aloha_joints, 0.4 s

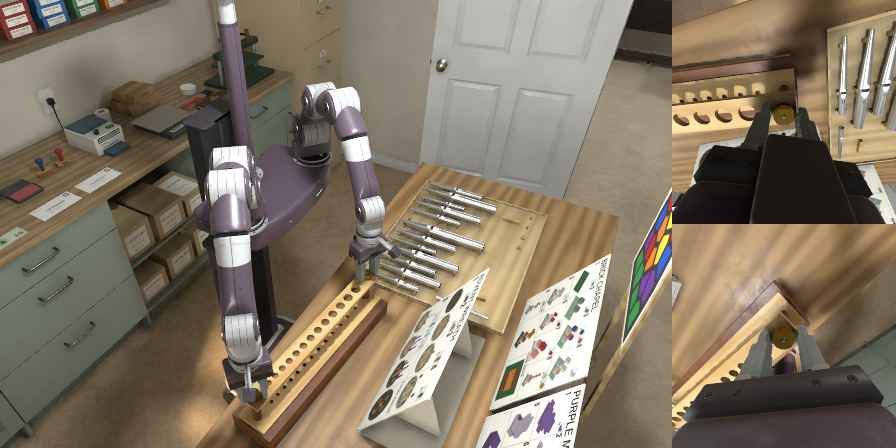R joints 53 36 27 76 0 42 166, 333 -556 160, 0 0 -100, -63 -77 0, 37. L joints -40 35 25 83 0 38 -165, 395 -96 159, 0 0 -100, 43 90 0, 37. Torso joints 831. Base. Camera 784 -1009 1147, -36 68 -63, 88 47 0
[-0.702, 0.604, 0.429, 1.451, 0.004, 0.657, -2.887, 0.39, 0.931, 0.625, 0.468, 1.323, -0.003, 0.725, 2.897, 0.40, 0.831, 0.000, 0.000, 0.000]

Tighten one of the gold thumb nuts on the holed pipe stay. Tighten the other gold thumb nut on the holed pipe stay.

[-0.701, 0.603, 0.431, 1.449, 0.006, 0.658, -2.082, 0.39, 0.930, 0.626, 0.468, 1.323, -0.007, 0.724, 2.084, 0.40, 0.831, 0.000, 0.000, 0.000]
